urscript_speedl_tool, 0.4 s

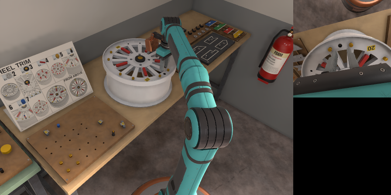R 148 718 972, 0 100 0, -65 1 -76, 28. Base. Camera 919, 6 70 71, 100 -8 0

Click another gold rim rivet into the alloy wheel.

speedl(in_tool([-0.015, 0.277, -0.005, 0.00, 0.00, 0.00]), a=5)
rq_move(191)
set_base([0.000, 0.000, 0.000])
